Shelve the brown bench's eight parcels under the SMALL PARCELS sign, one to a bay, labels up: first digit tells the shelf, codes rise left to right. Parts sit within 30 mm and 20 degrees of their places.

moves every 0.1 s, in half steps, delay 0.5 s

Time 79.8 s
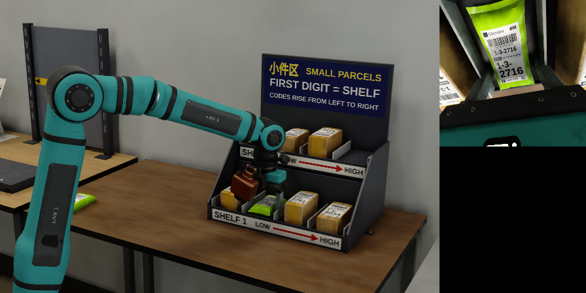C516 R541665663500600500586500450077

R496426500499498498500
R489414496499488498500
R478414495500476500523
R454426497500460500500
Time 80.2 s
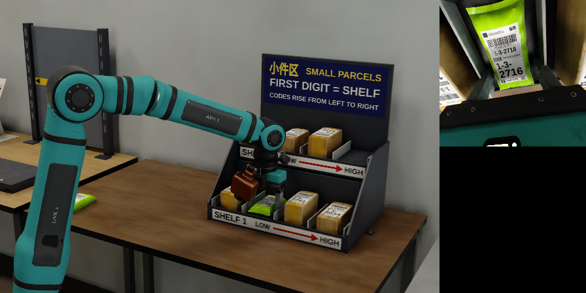C516 R541664663500600500586501450074

R429444504500446500500
R401462514500432500500
R380474522500422500500
R363486527500414500500
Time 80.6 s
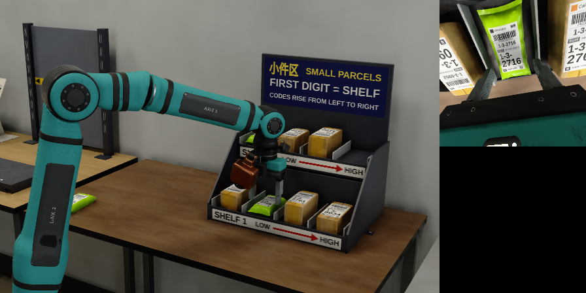C516 R541654663500600500587500451074

R351496531500408500500
R344504534500404500500
R340510540500402500500
R336516544501400502500
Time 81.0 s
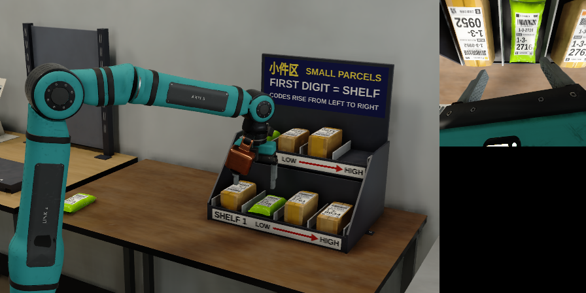C516 R531644663500600500597500477097

R333520548501398502500
R331524549501396502500
R332528551501396502500
R333530552501396502500
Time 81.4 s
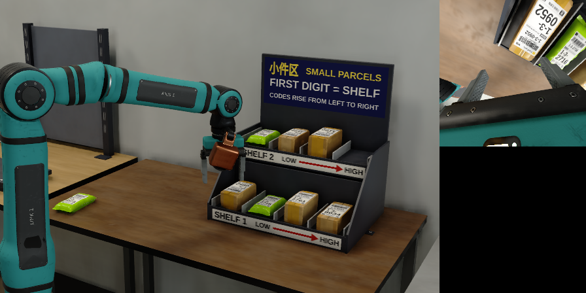C516 R508643669500600500596500529097

R333532554501396502500
R333532554501396502500
R333532554501398502500
R338532554501400502500
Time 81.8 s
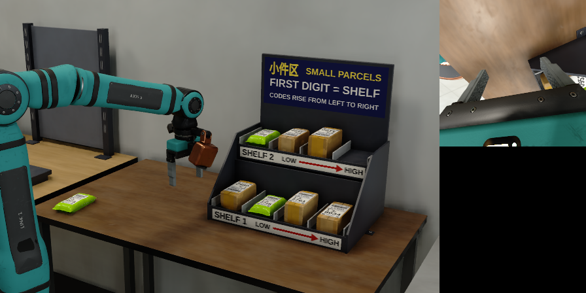C516 R480646677500600500563500578097

R342534553501402502500
R348532552502404504500
R353532550502408504500
R363528547502414504500
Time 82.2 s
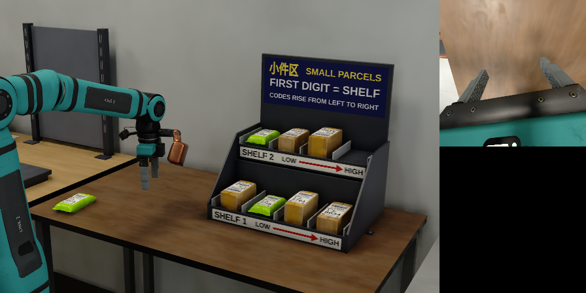C516 R453652686501600499507501600097

R372526543501422502500
R391522537501434502500
R410518530501446502500
R445510519502466504500
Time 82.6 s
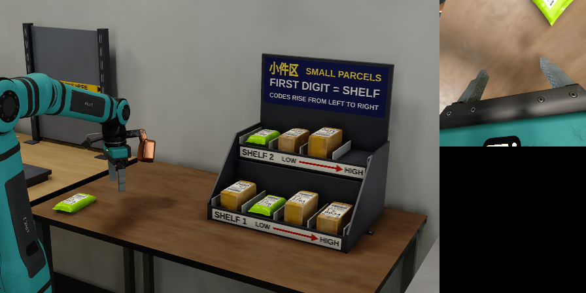C516 R426657695501600499451502587097

hold
R493498503
R498498501501500502500
hold
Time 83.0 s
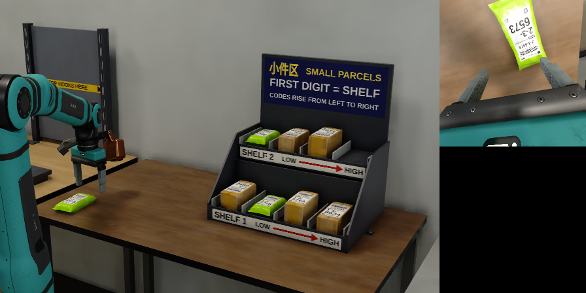C516 R404662702501600499416502555097

R499500498
R501510497
R501524497
R503540497
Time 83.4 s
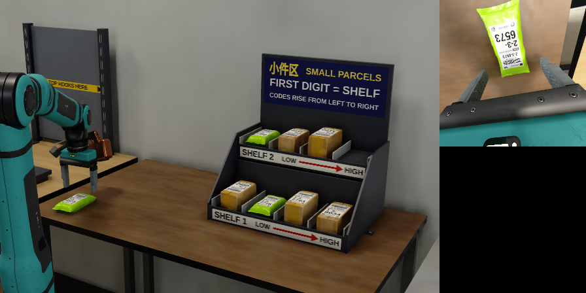C516 R397664705500600500409500541097

R501550497
R500546496
R499538498
R501522497
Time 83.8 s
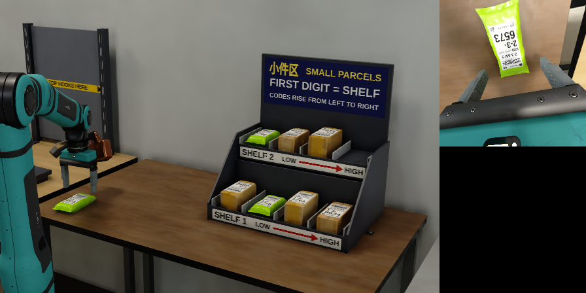C516 R397665705500600500409500541097

hold
hold
R499498498
hold
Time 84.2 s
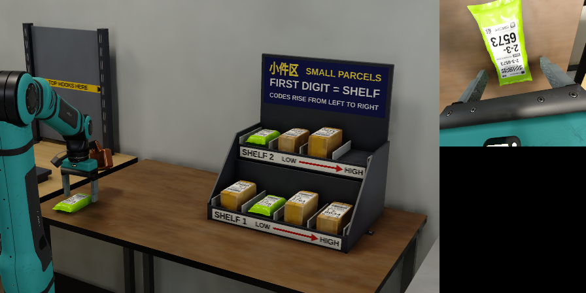C516 R398673705500600500409500541097

R499498498500500500460
R499498498500500500460
R499498498500500500460
R499498498500500500460
R499496498500500500490
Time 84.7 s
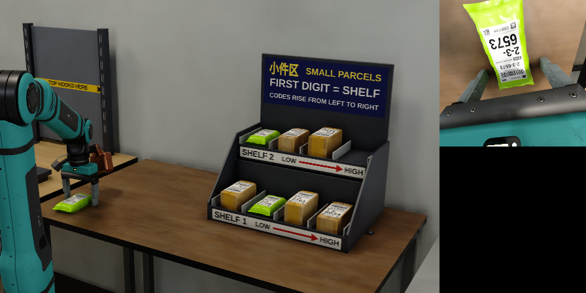C516 R398675705500600500409500541097

R501486497500500500490
R501472497500500500490
R501448497
R504428498
R525416493500512500500
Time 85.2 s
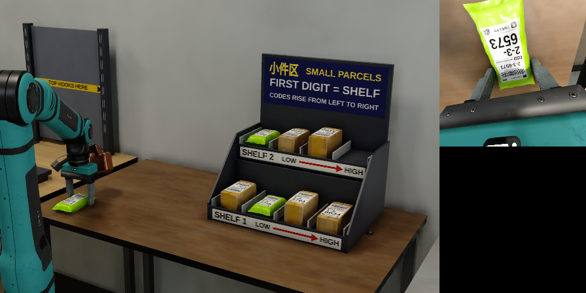C516 R398675705500600500409500541067

R554412488500524500500
R590416481500540500500
R617420477500550500500
R641424471499558498500
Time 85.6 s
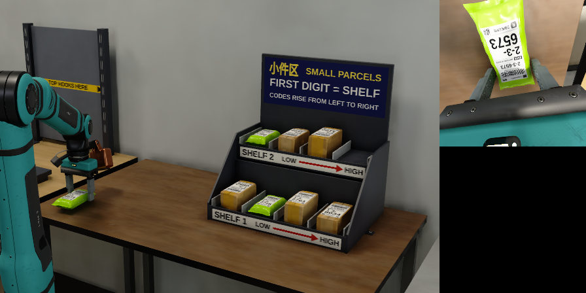C516 R398670705500600500409500541067

R655428469499564498500
R663432467499570498500
R666436468499574498500
R668438467498576496500
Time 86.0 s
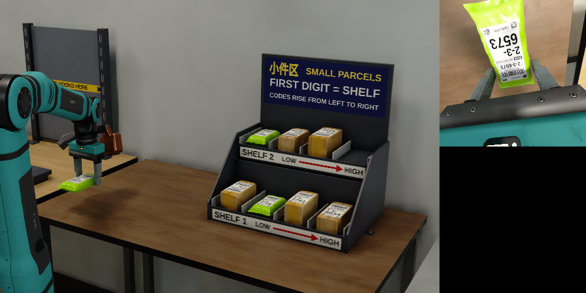C516 R407656703499600500416499554067

R669440466498578496500
R669442465498578496500
R670444464497580499500
R669444465497580499500
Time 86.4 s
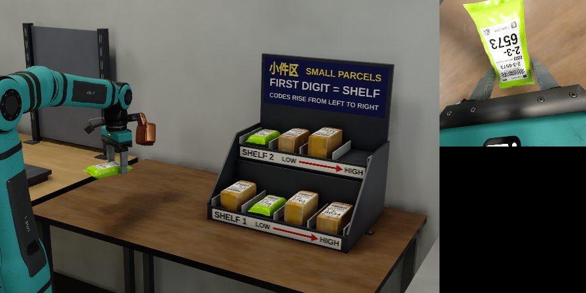C516 R432644698498600501442499581067

R671446466497582499500
R671446466498582496500
R671448466498582496500
R671448466499582498500
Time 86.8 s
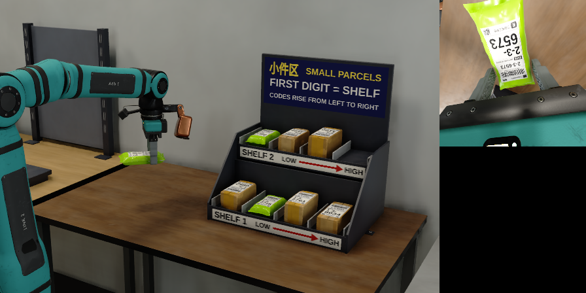C516 R460634693499600501483499599067

R669448466499582498500
R671450466499582498500
R671450466497582499500
R671454466497582499500
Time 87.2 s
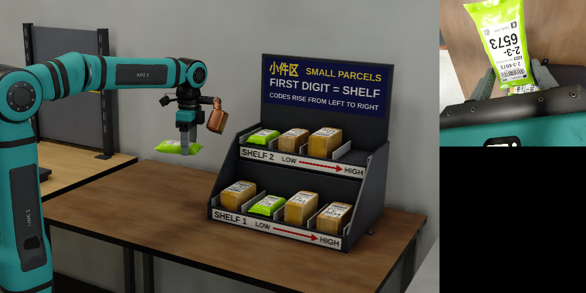C516 R489625687499600500530500595067

R672456467500582500500
R673458469499580498500
R673460469499580498500
R674466471499578498500
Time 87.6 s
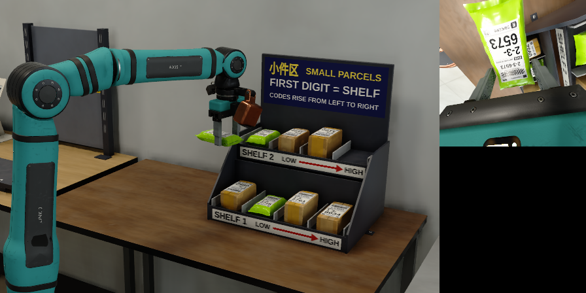C516 R517617681500600500570500571067

R675472473500576500500
R674480476500574500500
R670488477500570500500
R659500482499564498500
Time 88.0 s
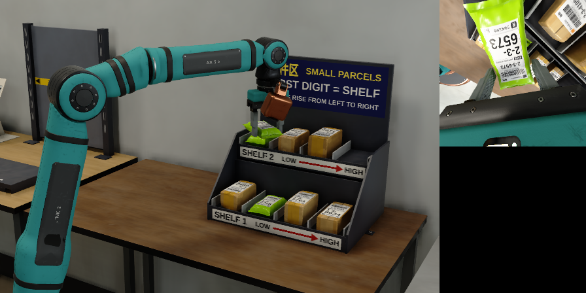C516 R546609676500600500595500532067

R644514489499556498500
R621532500499546498500
R595550511500534500500
R565562521500522500500
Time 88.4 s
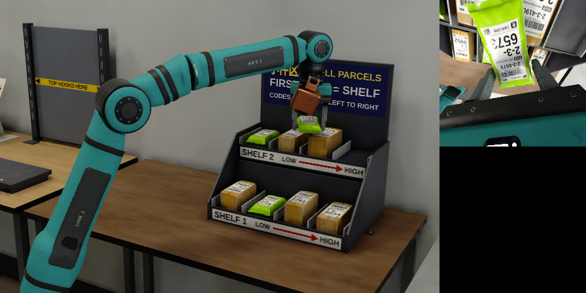C516 R575604671499600500599501488067

R537562523500514500500
R516544517
R504522509
R499504503501500497500
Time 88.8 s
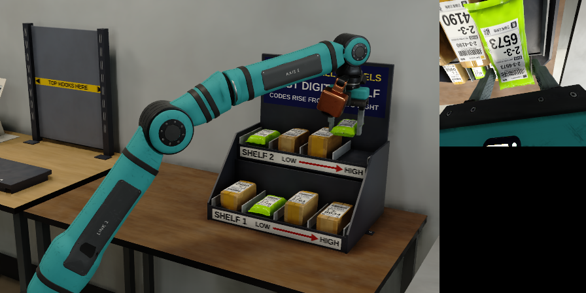C516 R599607670500600500591500458067

hold
hold
hold
R498510501
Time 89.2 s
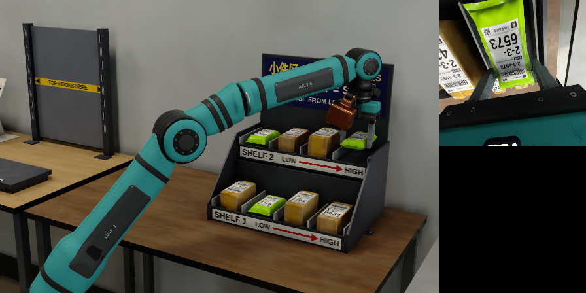C516 R606617673499600500587501450067

R496524502
R496538502500502500500
R496544500
R496538500
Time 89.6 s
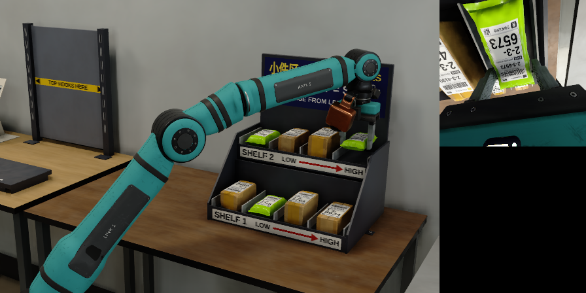C516 R606617673500600500587500450067

R496530500
hold
hold
hold
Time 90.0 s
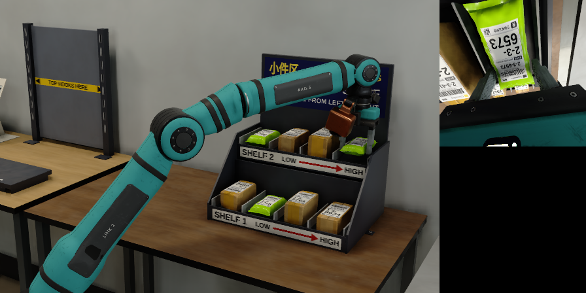C516 R606622673500600500587500450067

R497498499
hold
R497498499500500500514
R497498499500500500507
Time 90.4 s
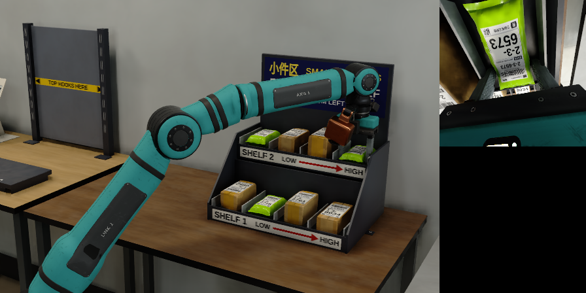C516 R606627673500600500586500450067

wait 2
R497494499
R497482499
R497466499
R498444501
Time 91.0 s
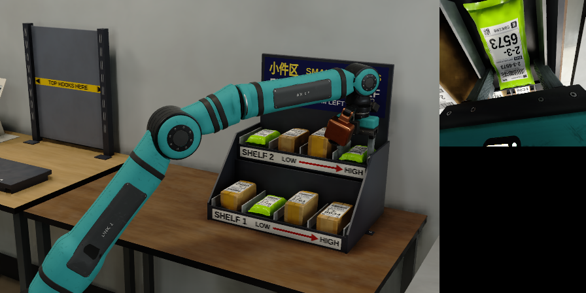C516 R606628673500600500586500450074

R494426496
R489418476
R479420450500500500525
R465428424
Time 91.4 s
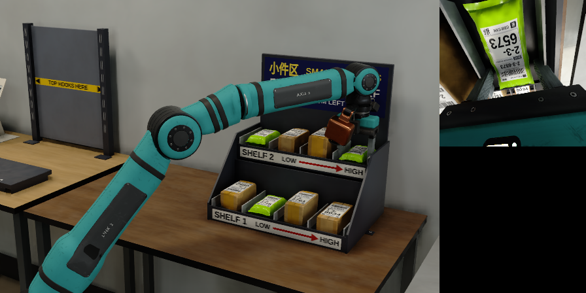C516 R606627673500600500586500450074

R451436408
R438442403
R434448403
R439456414
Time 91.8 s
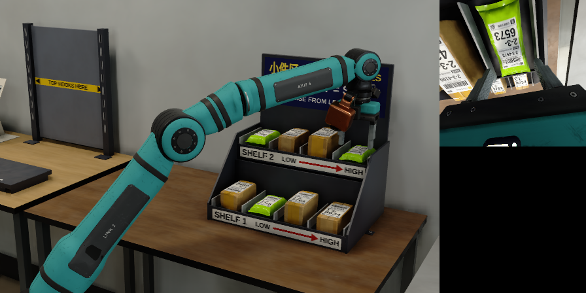C516 R605615672500600500586500450074

R447466427
R466480454
R481490478
hold
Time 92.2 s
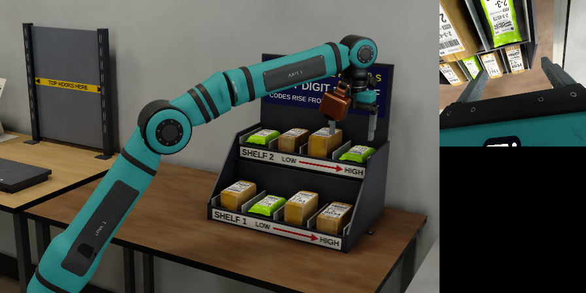C516 R598605657500600500586500450099

hold
hold
hold
hold
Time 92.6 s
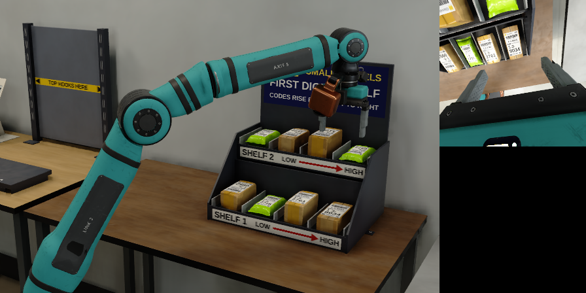C516 R590600645500600500586500450099

R496496500
R496494500
hold
hold
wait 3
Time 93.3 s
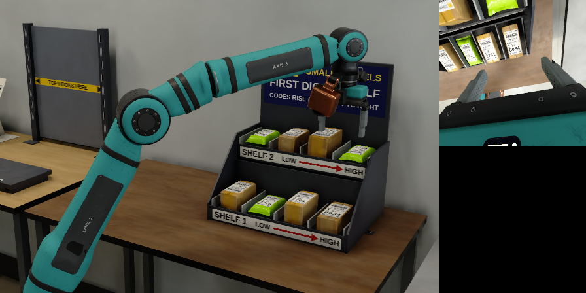C516 R590600645500600500586500450099

hold
hold
hold
hold
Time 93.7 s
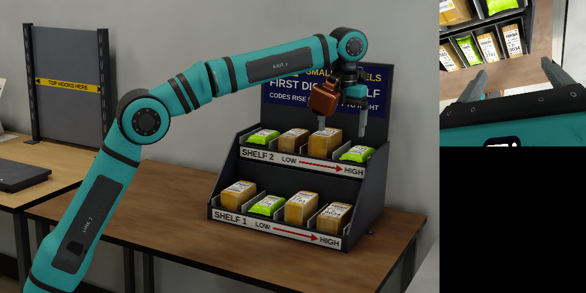C516 R589600645500600500586500450099

hold
hold
hold
hold
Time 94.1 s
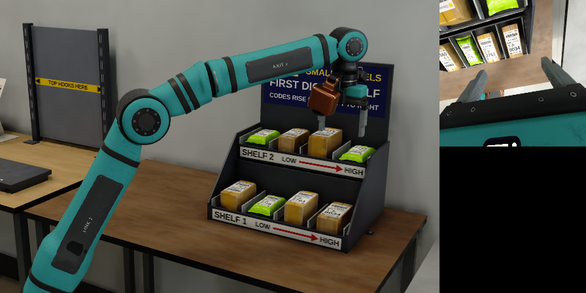C516 R589600645500600500586500450099

done
